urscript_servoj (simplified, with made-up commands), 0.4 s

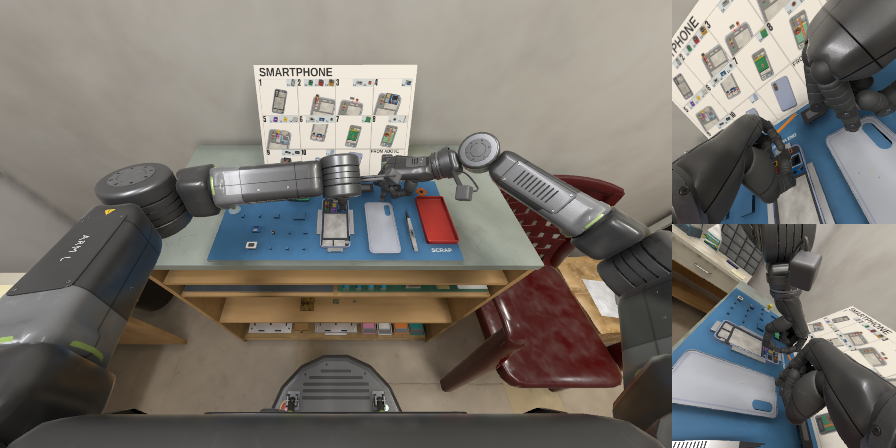R joints 65 49 -64 92 112 -51 -49, 506 -120 65, 9 33 -94, 24 91 34, 0, tips 21 44 80, 18 46 124, 6 44 75, -10 40 66, -23 39 60. L joints 81 15 -89 97 37 -88 88, 520 -15 37, 8 1 -100, -99 -8 -8, 5, tips 18 -32 106, 18 -61 108, 6 -44 67, -10 -41 59, -22 -40 54. Torso joints 292. Base. Head 0 50. Camera 90 -3 495, 61 0 -79, 0 -100 0
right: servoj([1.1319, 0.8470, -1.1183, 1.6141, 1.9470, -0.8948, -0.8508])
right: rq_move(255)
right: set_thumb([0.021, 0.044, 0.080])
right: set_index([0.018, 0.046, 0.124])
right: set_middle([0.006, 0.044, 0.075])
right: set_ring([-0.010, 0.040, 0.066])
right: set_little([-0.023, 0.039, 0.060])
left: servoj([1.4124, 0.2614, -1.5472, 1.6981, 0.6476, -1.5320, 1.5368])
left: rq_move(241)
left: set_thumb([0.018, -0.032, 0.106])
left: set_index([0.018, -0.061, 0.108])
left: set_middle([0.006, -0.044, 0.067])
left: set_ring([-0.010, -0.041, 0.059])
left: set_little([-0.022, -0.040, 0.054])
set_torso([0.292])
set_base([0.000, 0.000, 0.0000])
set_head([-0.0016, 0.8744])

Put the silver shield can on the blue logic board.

right: set_thumb([0.021, 0.045, 0.080])
right: set_index([0.017, 0.048, 0.124])
right: set_middle([0.006, 0.043, 0.075])
right: set_little([-0.022, 0.038, 0.060])
left: servoj([1.3772, 0.2467, -1.5658, 1.6682, 0.6065, -1.5033, 1.5490])
left: rq_move(255)
left: set_thumb([0.018, -0.034, 0.105])
left: set_index([0.019, -0.057, 0.107])
left: set_ring([-0.010, -0.042, 0.059])
left: set_little([-0.021, -0.040, 0.054])
set_base([0.000, 0.000, -0.0001])
set_head([-0.0039, 0.8723])
